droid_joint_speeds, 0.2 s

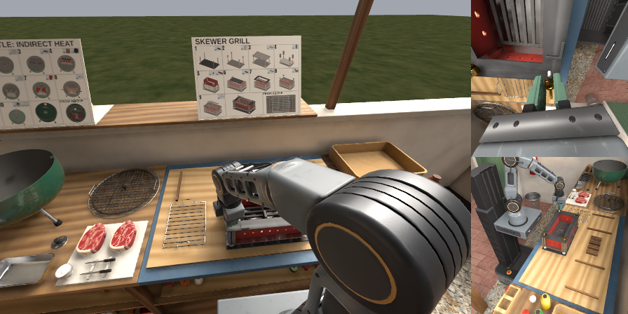R joints -26 2 127 0 52 -80, 360 143 187, 1 0 -100, -96 -27 0, 17. Torso joints 460. Base. Camera 25 159 718, 77 -7 -63, -9 -100 0

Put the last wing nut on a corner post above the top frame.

[0.00, 0.05, 0.03, 0.00, -0.08, 0.00, 1.00, 0.000, 0.000, 0.000, 0.00]
